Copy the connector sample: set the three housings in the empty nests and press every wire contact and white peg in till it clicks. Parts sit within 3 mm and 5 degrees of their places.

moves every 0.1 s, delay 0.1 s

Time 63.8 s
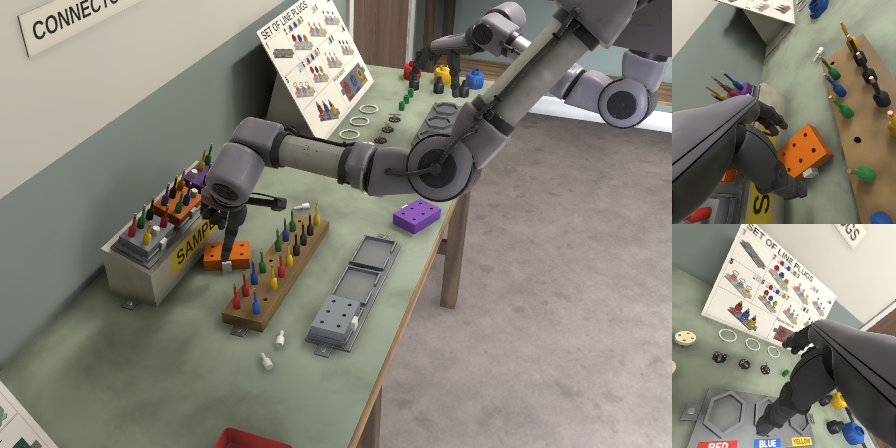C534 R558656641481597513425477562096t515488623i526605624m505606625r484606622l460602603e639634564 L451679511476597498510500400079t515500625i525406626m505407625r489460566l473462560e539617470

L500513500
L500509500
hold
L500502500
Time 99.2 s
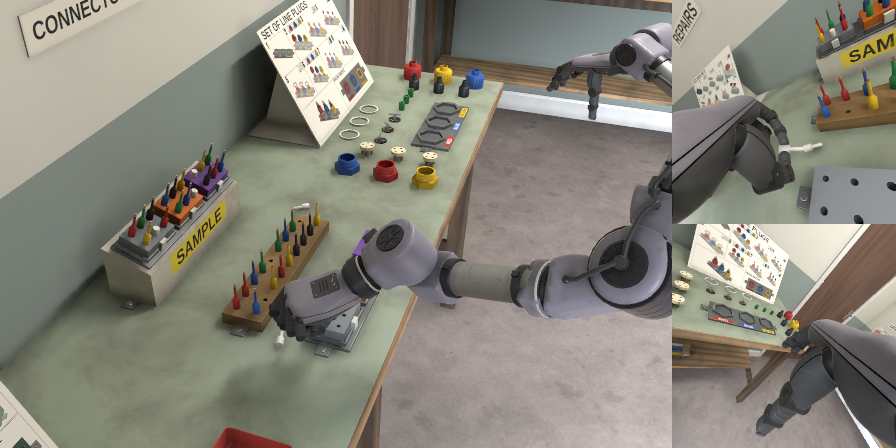C534 R631656615485597518445477580096t515488623i526605624m505606625r484606622l460602603e690634519 L486679452471596503594528517001t515466608i522444609m505455565r488458558l472461552e588618410

L515496512476516507500
L515496512475516507500
L515494512474516508500
L515493513475515508500t501496498
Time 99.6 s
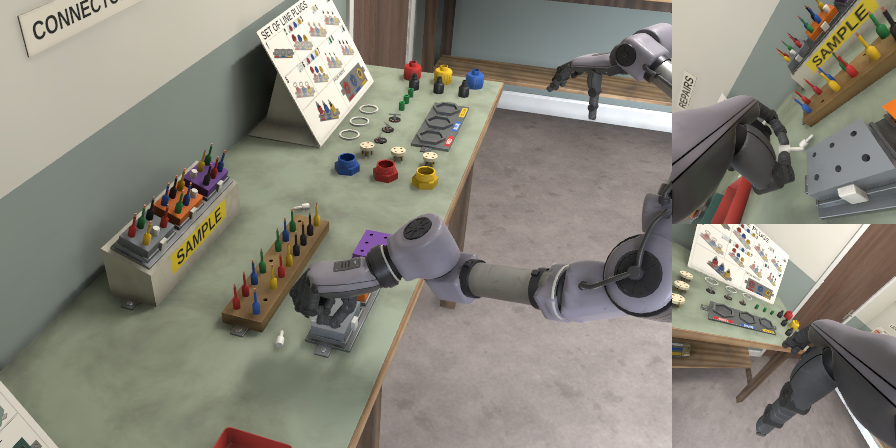C534 R631656615485597517445477580096t515488623i526605624m505606625r484606622l460602603e689634519 L492677456459589478591537483001t515466608i522444609m505455565r488458558l472461552e595622413

L515493513475514508500
L516493513474513508500t501497499m500500499
L516493514474512509500t501496499
L516495514476511508500t501497499
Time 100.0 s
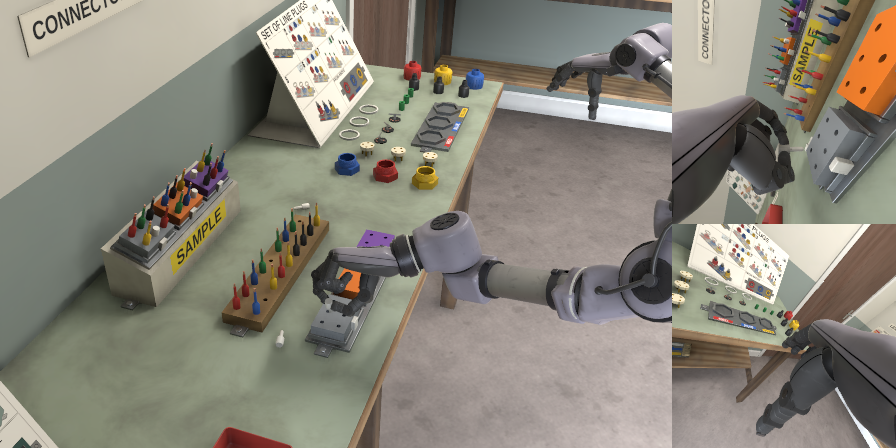C534 R631656615485597518445477580096t515488623i526605624m505606625r484606622l460602603e689634519 L497673461444571458580535452001t515466608i522444610m505455565r488458558l472461552e601625415

L511503511484507506500t501496498
L507510506490504503500r500500499
L503511502496502501500
L501508501t501497499
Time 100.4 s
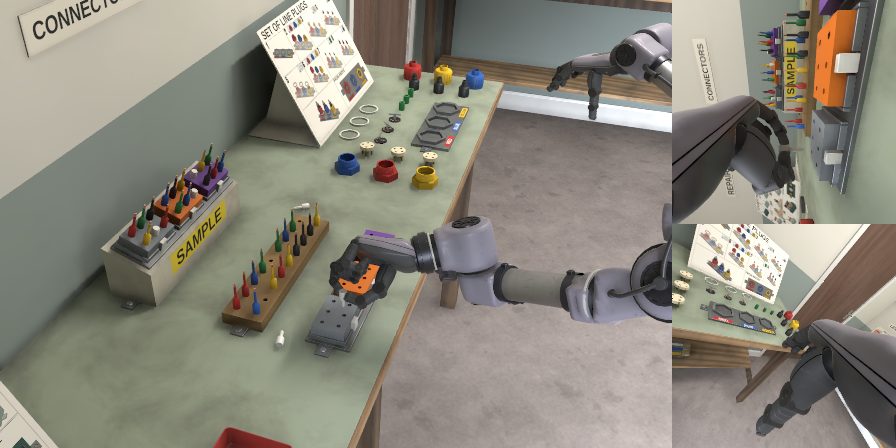C534 R631656615485597518445477580096t515488623i526605624m505606625r484606622l460602603e689634519 L502673465433553448571527435001t515466608i522444610m505455564r488458558l472461552e606628419

Lm500500501
L499501500
hold
hold
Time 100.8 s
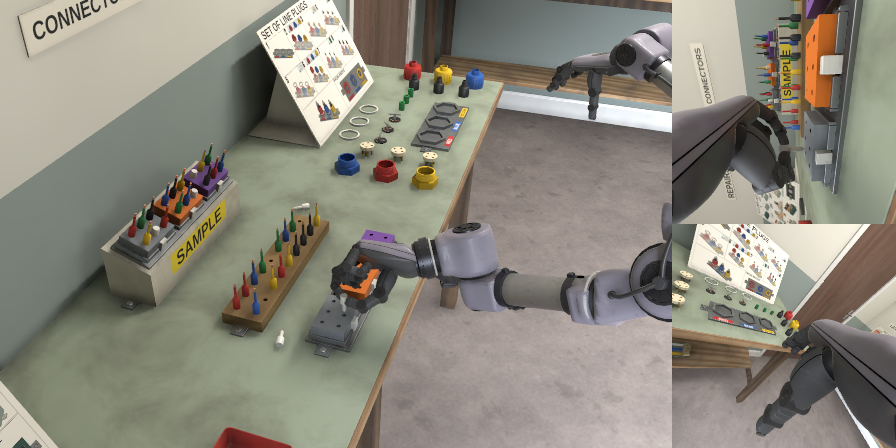C534 R631656615485597517445477580096t515488623i526605624m505606625r484606622l460602603e690634519 L502675465432553448571526434001t516466608i522444610m505455565r488458557l472461552e606628420

L500502500t501496498i500504498r500500501l500500501
L500504499t502493497i500507496
L500504499t502491496i500508495m500500499r500499500l500500499
Lt502490496i500509495m500500498r500499499
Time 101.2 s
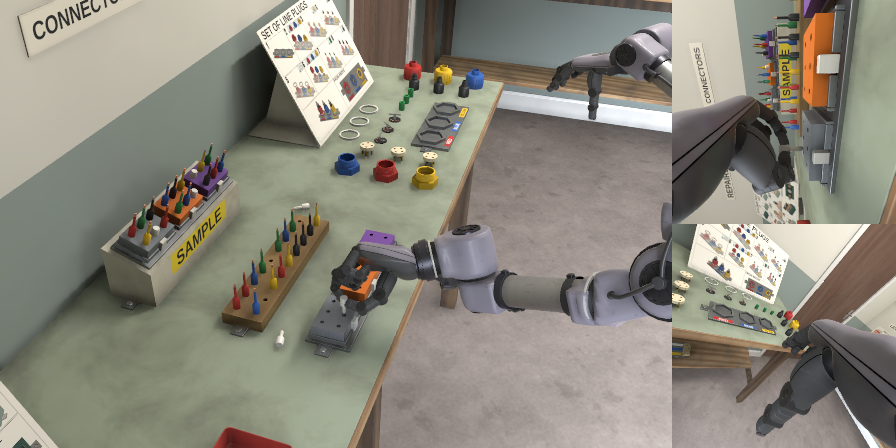C534 R631656615485597517445477580096t515488623i526605624m505606625r484606622l460602603e690634519 L502676465432553448571526434001t516466608i522445609m505455565r488458558l472461553e606628420

Lr500499498l500499498
hold
Lm500500499
L501501501
L501502501
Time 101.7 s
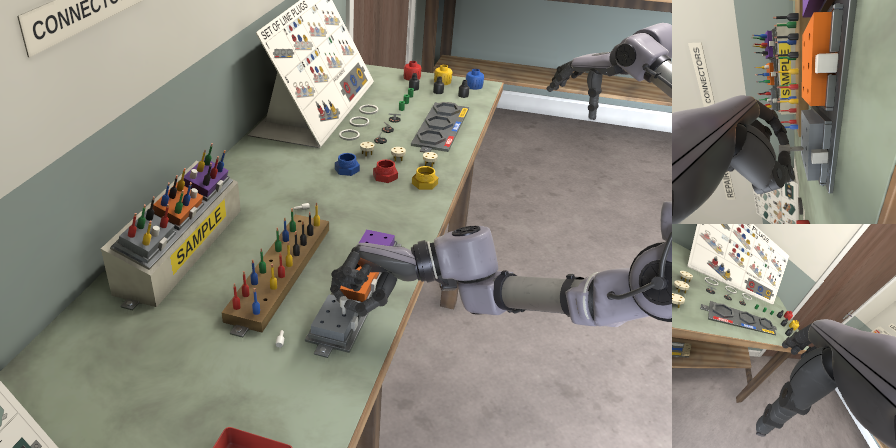C534 R631656615485597517445477580096t515488623i526605624m505606625r484606622l460602603e690634519 L502677465432553448571526434001t515466608i522445609m505455563r488457556l472460551e606628420

L501504500
L500505500
hold
hold
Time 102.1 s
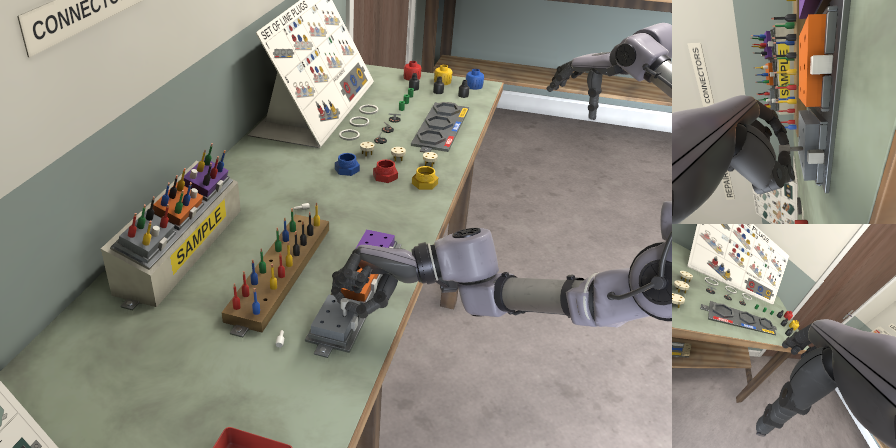C534 R631656615485597517445477580096t515488623i526605624m505606625r484606622l460602603e690634519 L502678465432553448571526434001t515466608i522445609m505455563r488457556l472460551e606629421

hold
L500501500
L500502500
L500503500
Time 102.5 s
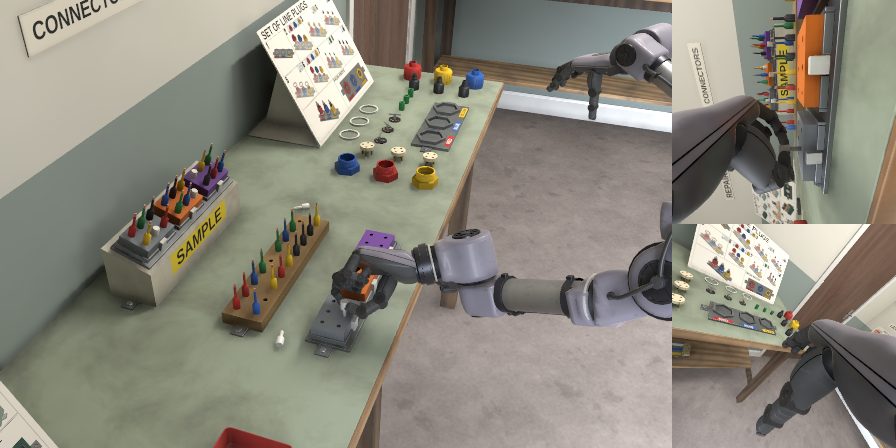C534 R631656615485597517445477580096t515488623i526605624m505606625r484606622l460602603e690634519 L502678465432553448571526434001t515466608i522445609m505455563r488457556l472460551e606629421

L500504500
L500506500
L501506499t503489495i499510495
L501505499t504487493i499512493
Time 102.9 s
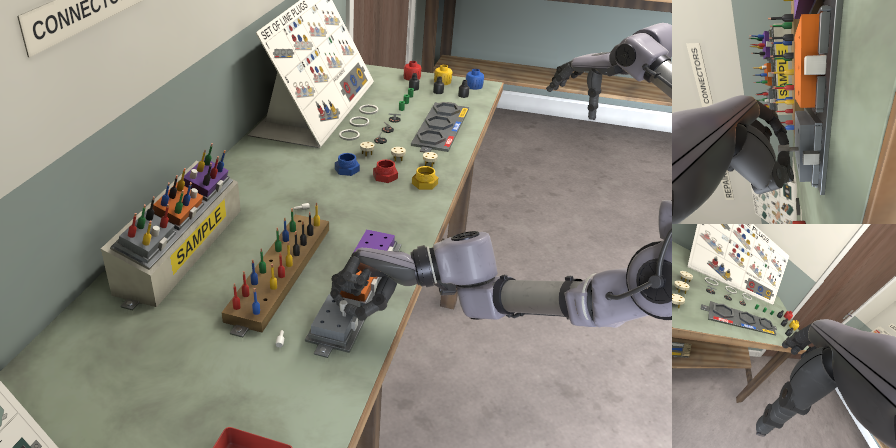C534 R631656615485597517445477580096t515488623i526605624m505606625r484606622l460602603e690633519 L502679465432553448571526434000t514465608i522445609m505455563r488457556l472460551e606629422

Lt505485492i499513492
Lt505483491i499515490
Lt505481490i499517489
Lt504485492i499514491
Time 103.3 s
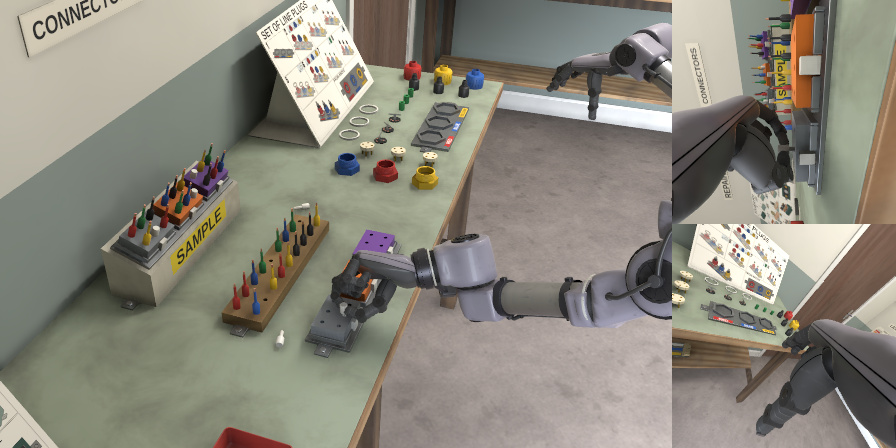C534 R631656615485597517445477580096t515488623i526605624m505606625r484606622l460602603e690634519 L502680465432553449571526434000t514465608i522445609m505455563r488457556l472460551e606629422

Lt501495498i499505498
L501500500t500501500i500500499
Li500499500
Lt500501500i500499500
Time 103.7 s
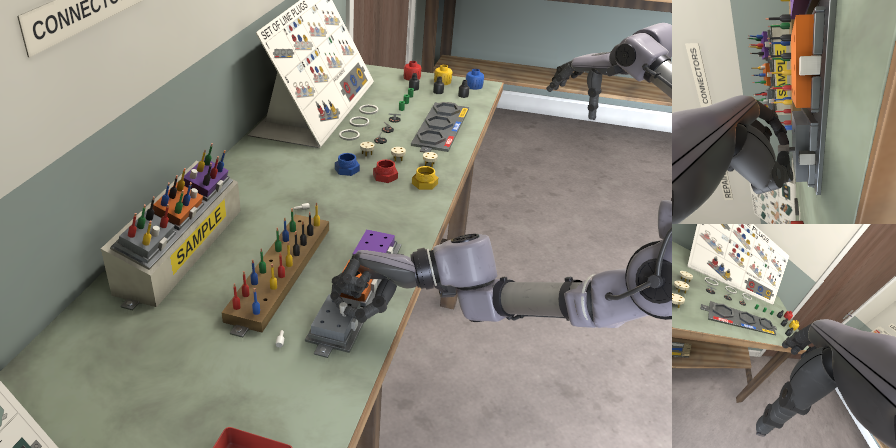C534 R631656615485597517445477580096t515488623i526605624m505606625r484606622l460602603e690634519 L502680465432553449571526434001t514465608i522444609m505455563r488457556l472460551e606629422

Lt500501500i500499500
Lt500504500i500497500
Lt501506500i501495500
Lt500504500
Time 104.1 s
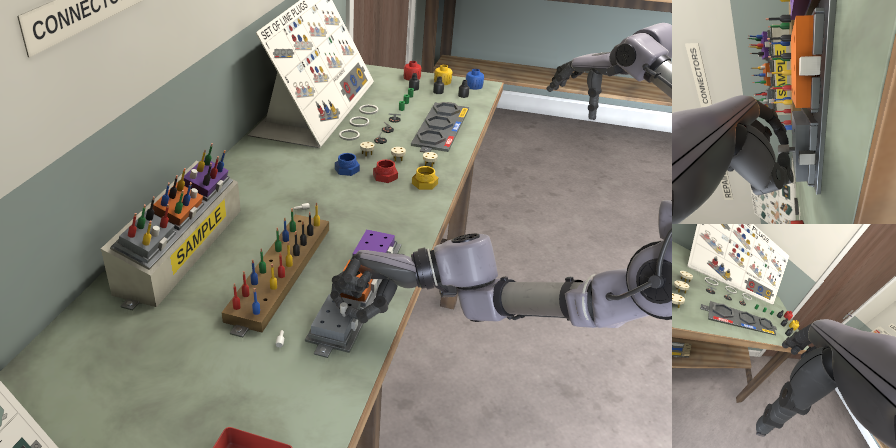C534 R631656615485597517445477580096t515488623i526605624m505606625r484606622l460602603e690634519 L502680465433553448571526434004t514467608i522442609m505455563r488457556l472460551e606629422

Lt501501500i500497500m500501505r500502504l500502503
Lt501499500m500501506r500501505l501502505
Lm500500506r500501505l501502506
Lm500500506r500501506l500501505
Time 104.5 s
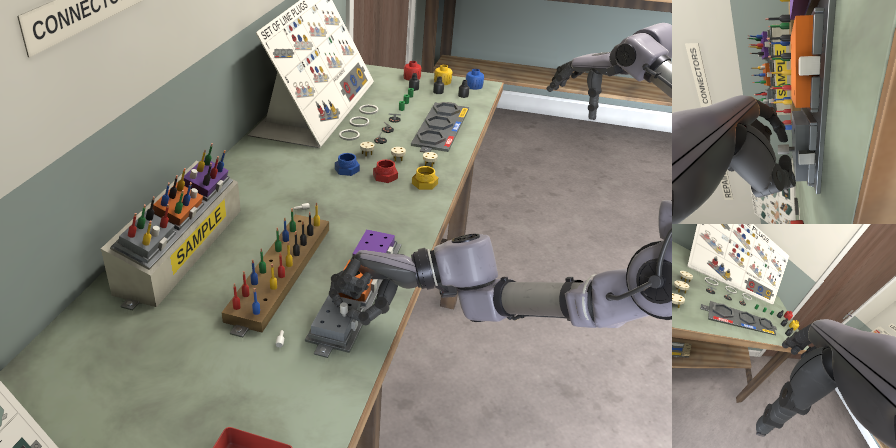C534 R631656615485597517445477580096t515488623i526605624m505606625r484606622l460602603e690634519 L503680465433553448571526434009t515471608i522438609m505456567r488458559l473461553e606629422

Lt500499500m500500505l500500504
Lm500501504r500501504
L500498500t500501500i500498500m500500502l500500501
L500490500t500502500i500497500
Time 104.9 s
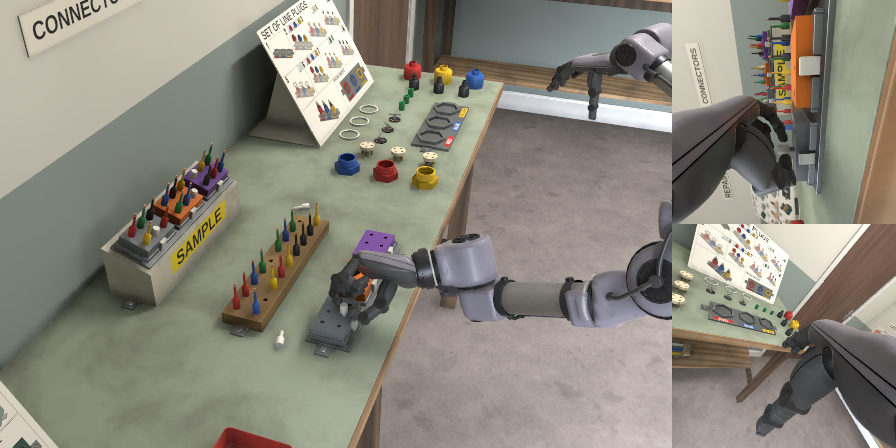C534 R631656615485597517445477580096t515488623i526605624m505606625r484606622l460602603e690634519 L502680465432553448571526434008t515470608i522438609m505456573r489459565l473462559e606629422

L498482498501500499500m500500501
L493482493505498496500
L487488487510496491500
L483499483515494487500
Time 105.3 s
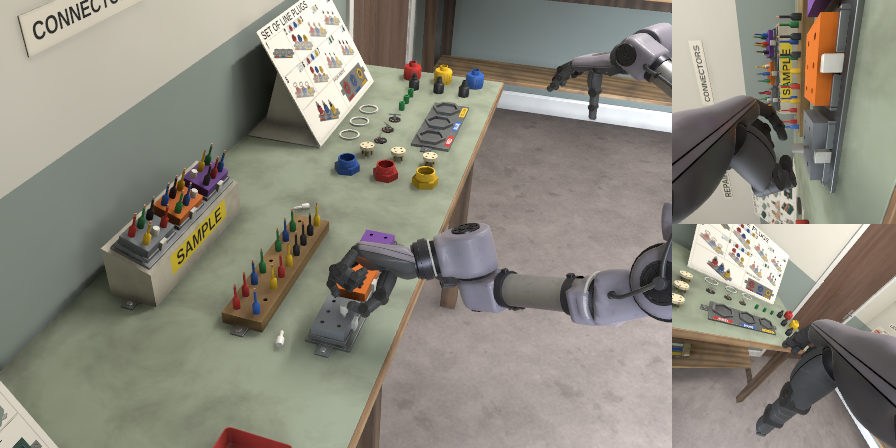C534 R631656615485597517445477580096t515488623i526605624m505606625r484606622l460602603e690634519 L502675464434556449572526436011t515472608i523435610m505457574r489460566l473462559e605628419

L481508482519494483500
L483513484521493482500
L485513487521493482500
L487512490522492483500
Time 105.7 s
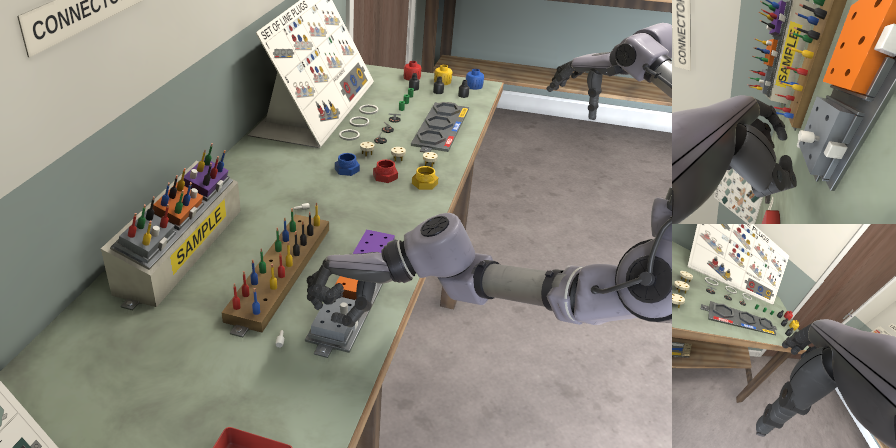C534 R631656614485597517445477580096t515488623i526605624m505606625r484606622l460602603e690634519 L495678458452579462582524448011t515472608i523435610m505457574r489460566l473462559e597623413

L488510491522491483500
L488508493522490484500
L488505494522490484500
L488502496523490485500
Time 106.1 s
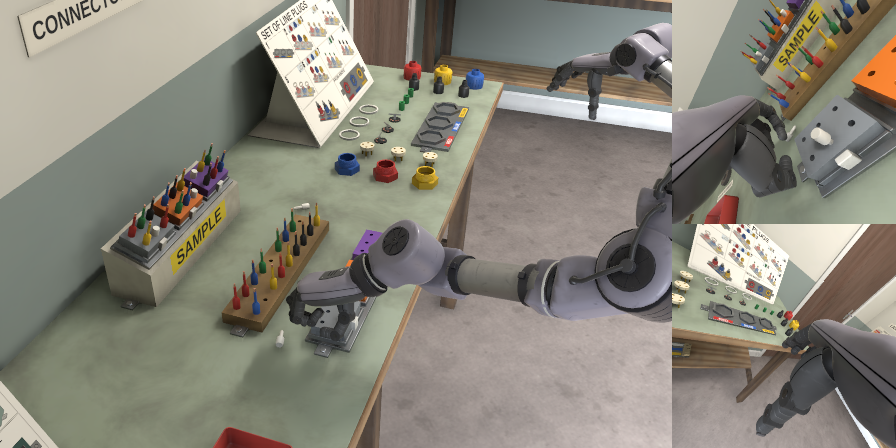C534 R631656615485597517445477580096t515488623i526605624m505606625r484606622l460602603e690634519 L490683455479597488593516468011t515472608i523435610m505457574r489460566l473462559e586615408

L488499498523489486500
L488497498522488486500
L487495499522488487500
L486493500523487488500
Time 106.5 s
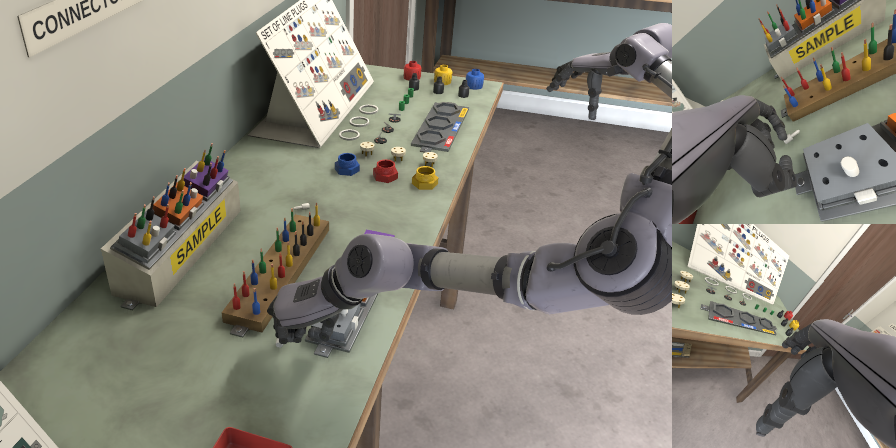C534 R631656615485597517445477580096t515488623i526605624m505606625r484606622l460602603e690634519 L487683455497599515599506484011t515472608i523435610m505457574r489460566l473462559e581611406

L485493500522487489500
L486497500520488491500
L488503500516490493500
L494513501509494496500
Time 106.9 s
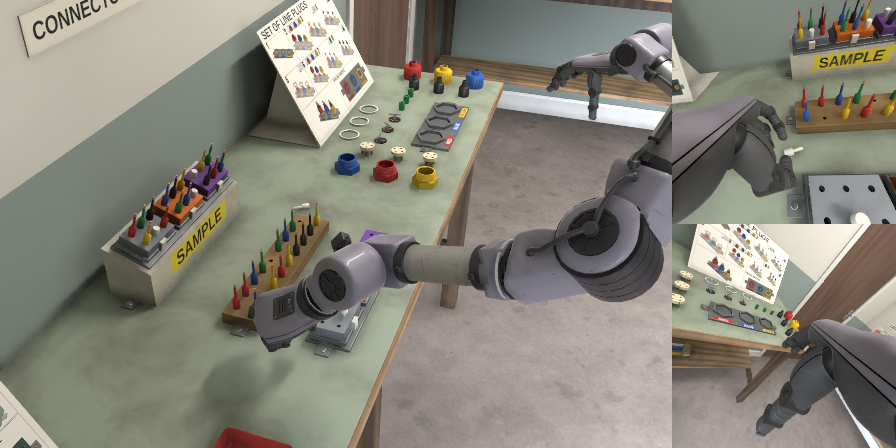C534 R631656615485597517445477580096t515488623i526605624m505606625r484606622l460602603e690634519 L481680456506589545600493501011t515472608i523435610m505457574r489460566l473462559e574606406

L498518501
L500515501
L500506500500500500500
hold
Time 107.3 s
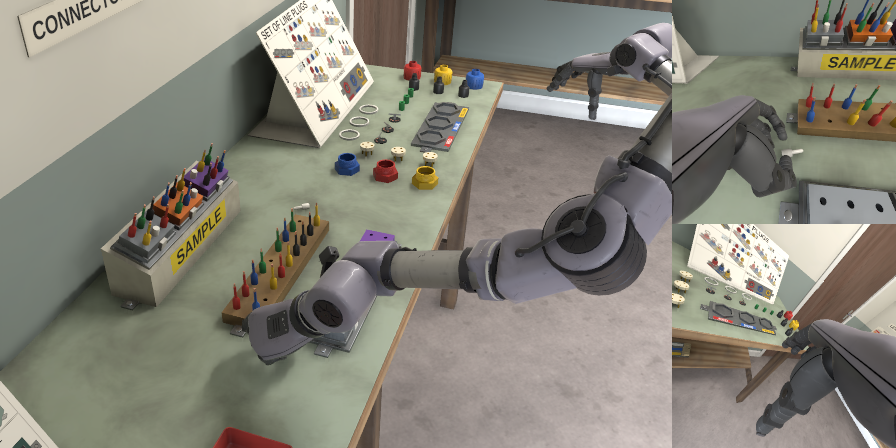C534 R631655615485597518445477580096t515488623i526605624m505606625r484606622l460602603e690634518 L479686456506585552599489506011t515472608i523435610m505457574r489460566l473462559e573609411

hold
L498504501500493500500
L497509503500487501500
L499513504500489501500
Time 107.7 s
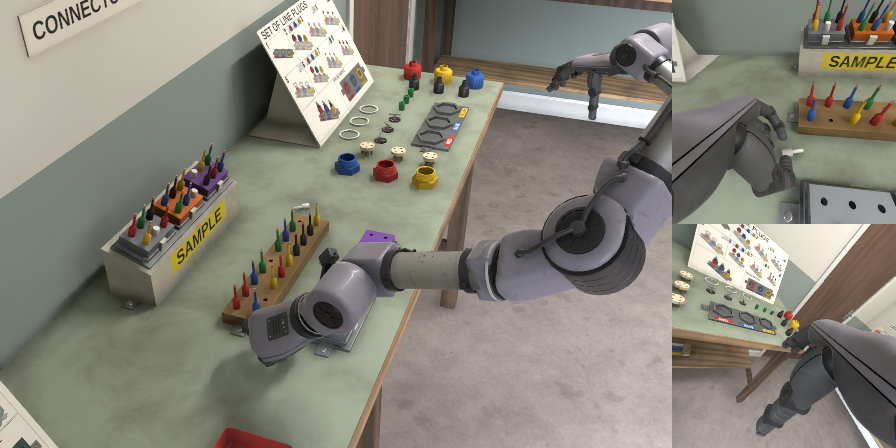C534 R631656614485597517445477580096t515488623i526605624m505606625r484606622l460602603e690634519 L479686456505585553599489509011t515472608i523435610m505457574r489460566l473462559e573610412

L500513503
L499509500
L499505500
hold
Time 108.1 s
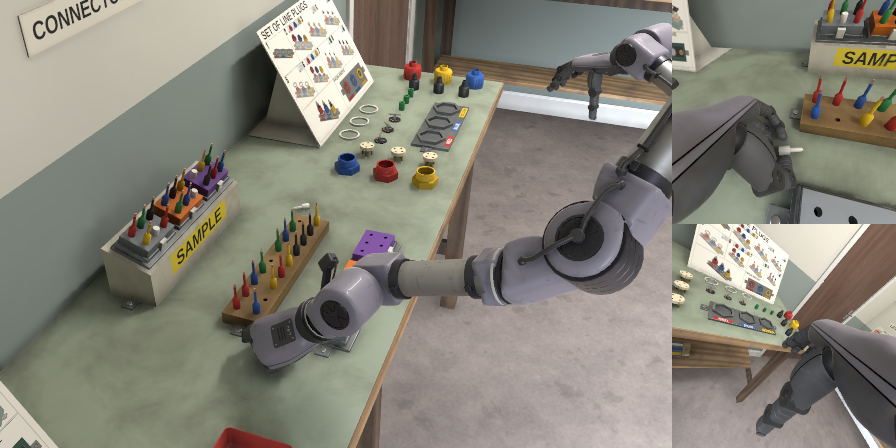C534 R631656615485597518445477580096t515488623i526605624m505606625r484606622l460602603e690634519 L478691457499585553598490518011t515472608i523435610m505457574r489460566l473462559e575614417

L500501500
hold
Lt500501500
Lt500497500i500502500
Lt500494500i499505500
Lt500495500
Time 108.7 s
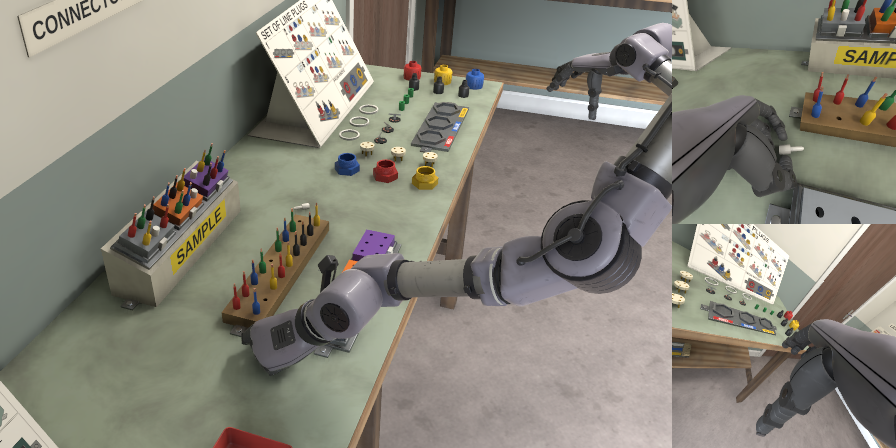C534 R631656615485597517445477580096t515488623i526605624m505606625r484606622l460602603e690634519 L478692457499585553598490518010t515471608i522436610m505457574r489460566l473462559e575614418

Li500505500
Li500505500
Lt500499500i500505500
Lt500498501i500505500
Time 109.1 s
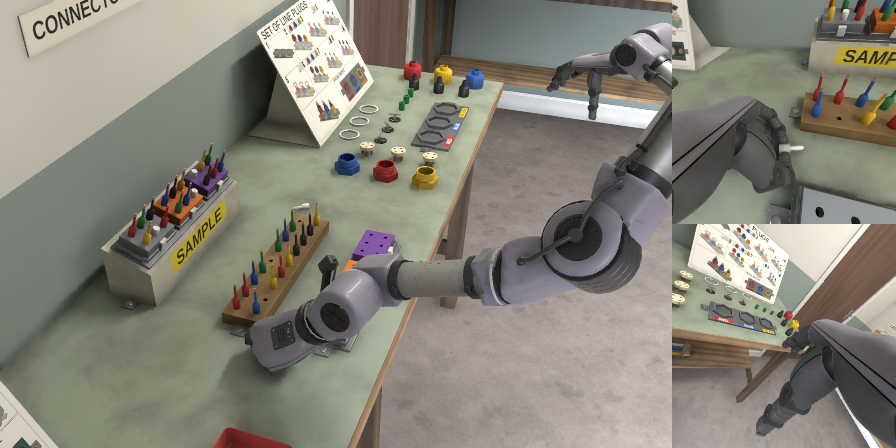C534 R631656615485597517445477580096t515488623i526605624m505606625r484606622l460602603e690634519 L478692457499585553598490518003t516467608i522442610m505457574r489460566l473462559e575614418

Lt500501500i500501499
Lt500497498i500503497m500500498r500500499l500500499
Lt501494497i500506496m500500497r500500497l500500497
Lt501495498i500504498m500500497
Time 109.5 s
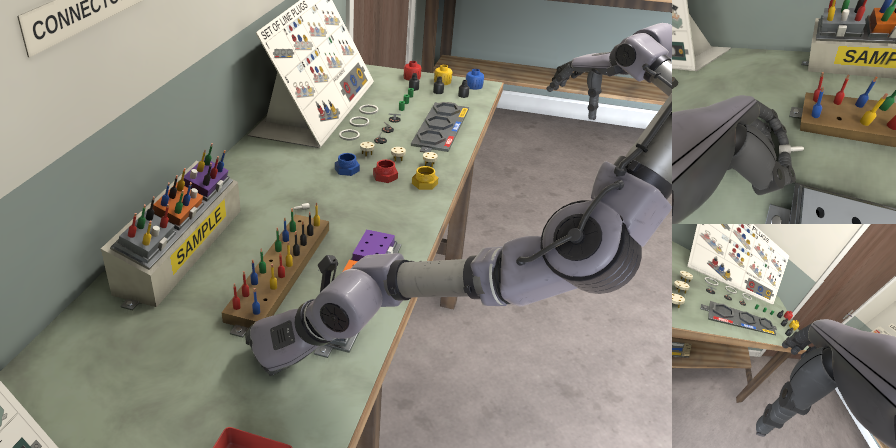C534 R631656615485597517445477580096t515488623i526605624m505606625r484606622l460602603e690634519 L478692457499585553598490518001t516467608i522444609m505457573r489460565l473462559e575614418

Lt501497499i500503499m500500497r500500497
Li500502499m500500497r500500497l500500498
Lt500498499i500501499m500500497l500500498
Lm500500497r500500497l500500498
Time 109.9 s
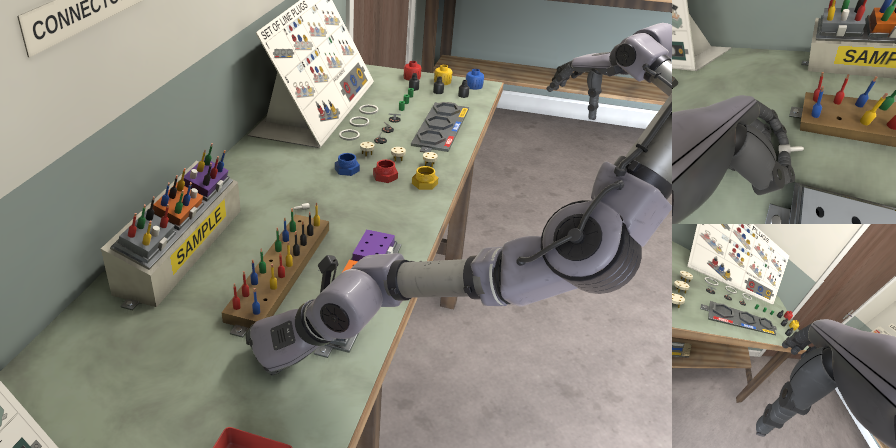C534 R631656615485597517445477580096t515488623i526605624m505606625r484606622l460602603e690634519 L478692457499585553598490518001t516466607i522444609m505457569r489459561l473462555e575614418

Lt500497499i500503499m500500497l500499498
Li500504499r500499498
L500497500
L500492500
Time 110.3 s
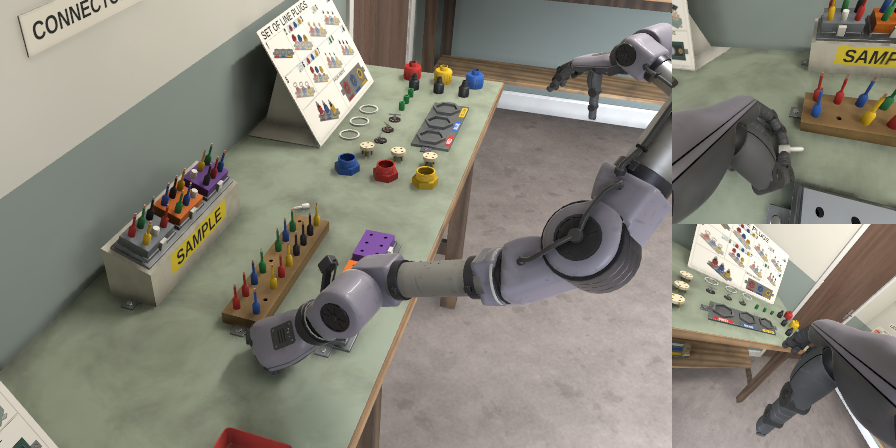C534 R631656615485597517445477580096t515488623i526605624m505606625r484606622l460602603e690634519 L478692457499585553598490518001t515466607i522444609m505457566r488459559l473461553e575614418

L500483500
L500474500
L502464502499501500500t501496499m500499499l500499499
L507457506497502500500t501495499i499504498m500499498r500499499
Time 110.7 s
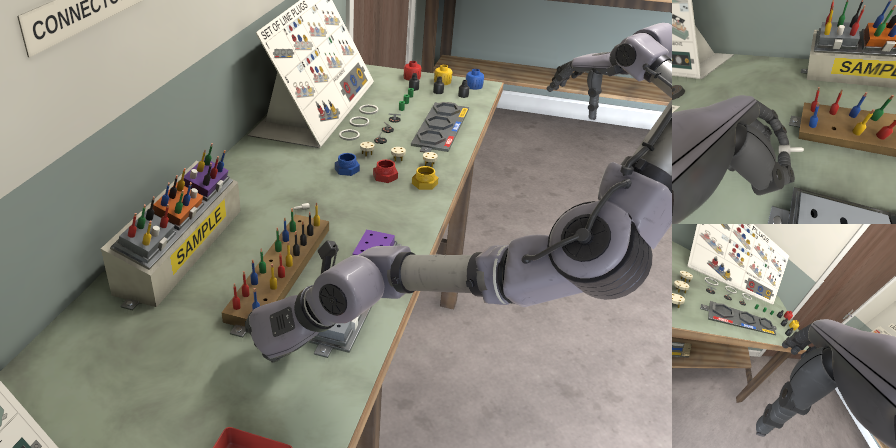C534 R631656615485597517445477580096t515488623i526605624m505606625r484606622l460602603e690634519 L478684457499585552598490518001t515467608i522445609m505457566r488459558l473461553e576612412

L515459511492505503500t501494498i499505497r500499498
L522472513485508508500t502493497i500506497m500499498l500499499
L523485513480509512500i500507497
L519495509478508515500t502492496i500507496
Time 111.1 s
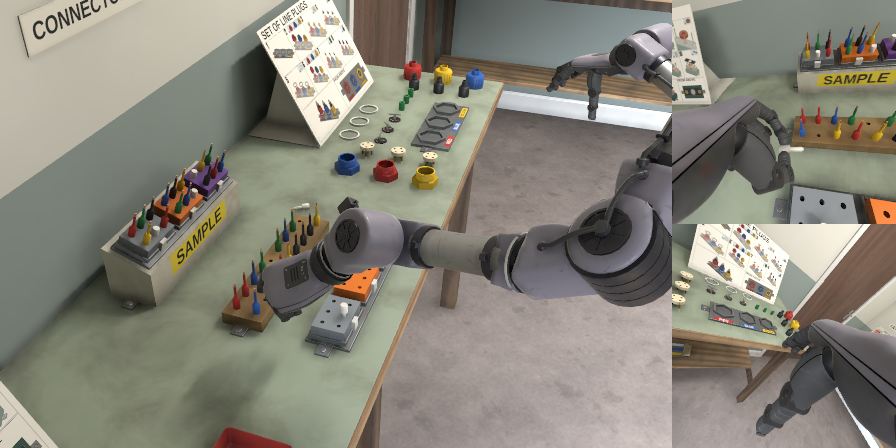C534 R631656614485597517445477580096t515488623i526605624m505606625r484606622l460602603e690634519 L484669461496592538599500511001t515466608i522445609m505455564r488458556l472460552e576603401

L513502505478506516500m500500499l500500499
L510505503477505516500t501491496i499508496
L510507505476504515500
L511509507474503514500
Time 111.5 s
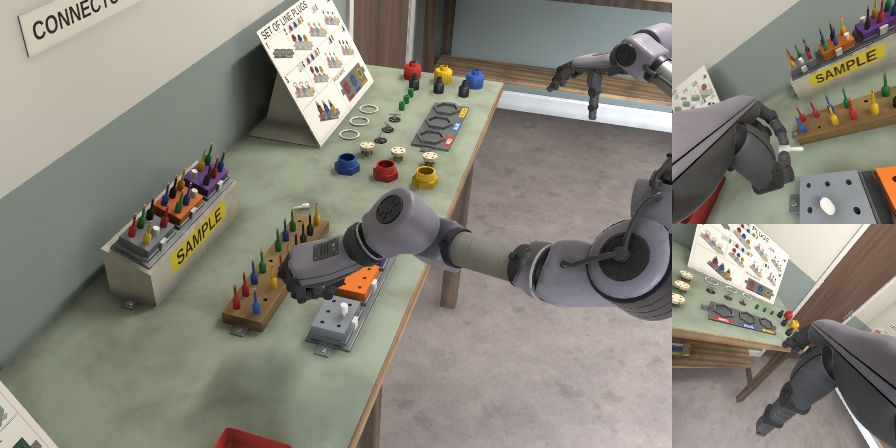C534 R631656615485597518445477580096t515488623i526605624m505606625r484606622l460602603e689634519 L489670462477597509597523499001t515466608i522445609m505455563r488458556l472460551e585612404

L514509512474502513500
L517509516473502511500
L520508522472502509500
L522506528472503507500t503492497i500506497r500499499
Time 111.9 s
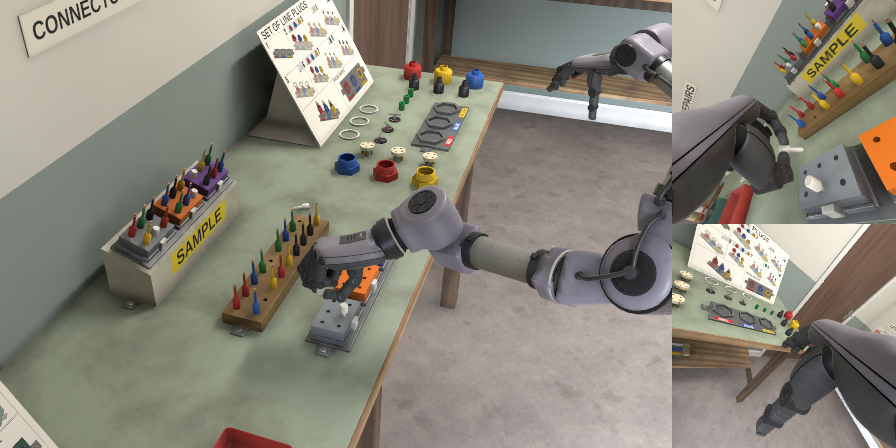C534 R631656615485597518445477580096t515488623i526605624m505606625r484606622l460602603e689634518 L495673466461588474592536485001t514466608i522445609m505455563r488458556l472460551e595625419

L526503537472503506500t503495498i500504498
L529501544472504505500m500500501r500500501l500500501
L531498549473504504500i500503499
L530496551475505503500t501495498i500504498m500500502l500501501
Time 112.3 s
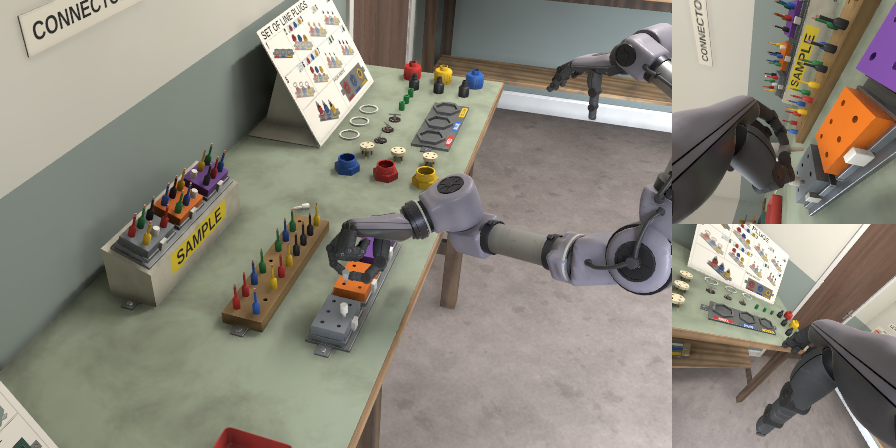C534 R631656615485597518445477580096t515488623i526605624m505606625r484606622l460602603e689634518 L505673480453568444588533466001t516466608i522445610m505455563r488457556l472460551e606633440

L524499543481504501500
L515507528489503500500
L507511512495502500500
L502510503
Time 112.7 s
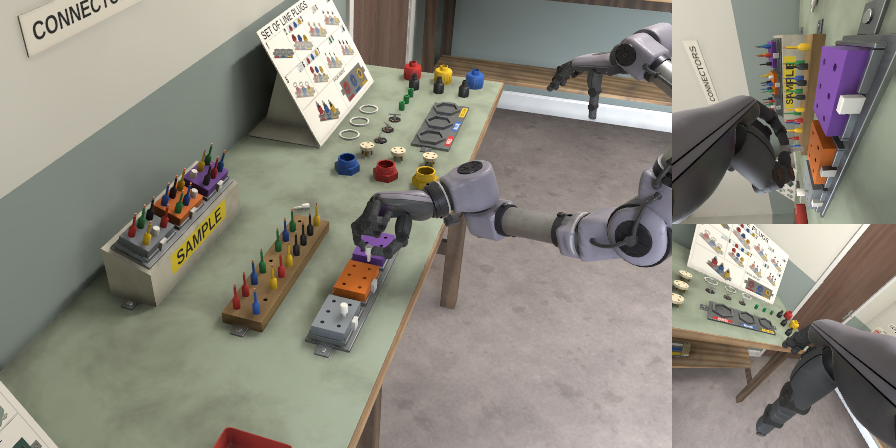C534 R631655615485597518445477580096t515488623i526605624m505606625r484606622l460602603e689634518 L514673495449553433586526455001t515466608i522445610m505455565r488457557l472461552e612634458

L500505500m500501500l500500501
Lr500501501
L500500499500500500500
L500500499
hold
